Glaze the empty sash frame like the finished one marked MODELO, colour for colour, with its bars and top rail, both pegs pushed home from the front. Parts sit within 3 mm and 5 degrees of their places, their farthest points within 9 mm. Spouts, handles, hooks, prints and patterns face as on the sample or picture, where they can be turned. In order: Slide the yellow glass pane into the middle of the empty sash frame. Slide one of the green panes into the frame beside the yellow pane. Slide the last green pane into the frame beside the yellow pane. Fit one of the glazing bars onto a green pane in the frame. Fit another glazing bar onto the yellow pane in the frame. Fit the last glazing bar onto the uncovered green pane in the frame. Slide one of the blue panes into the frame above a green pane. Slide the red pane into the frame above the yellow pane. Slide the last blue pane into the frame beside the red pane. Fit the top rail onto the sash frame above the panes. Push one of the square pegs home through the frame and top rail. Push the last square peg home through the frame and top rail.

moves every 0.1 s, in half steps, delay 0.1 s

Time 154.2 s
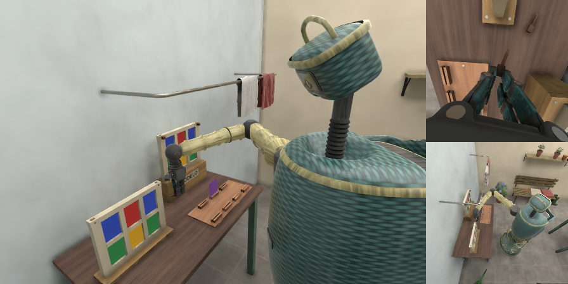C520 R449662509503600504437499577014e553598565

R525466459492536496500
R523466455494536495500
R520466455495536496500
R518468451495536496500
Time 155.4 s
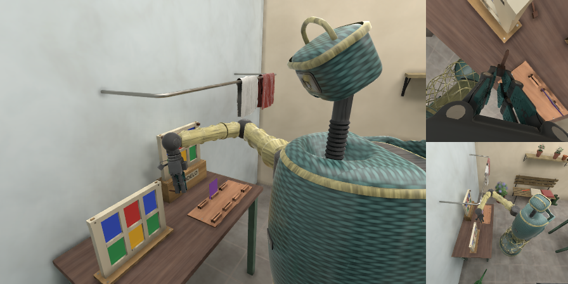C520 R455640478512599489515509598014e539596563

R477472463500536490500
R475472467503536491500
R472472470505534489500
R472474473505530489500
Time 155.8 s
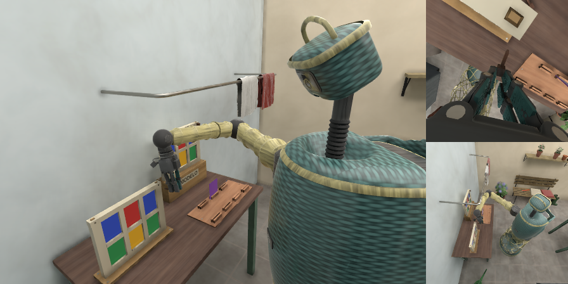C520 R450635472516598487539506592014e531595560

R474478477504528492500
R482484481504520495500
R489490488502512496500
R495494496
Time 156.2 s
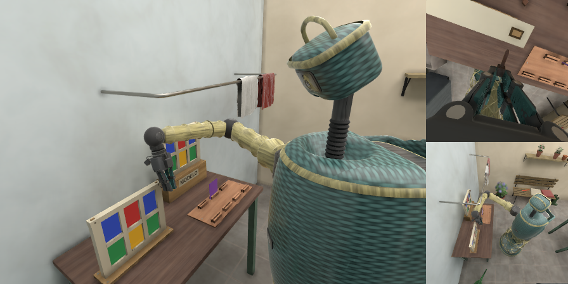C520 R446630467520597487555500584014e521593557

hold
R502500499
hold
hold
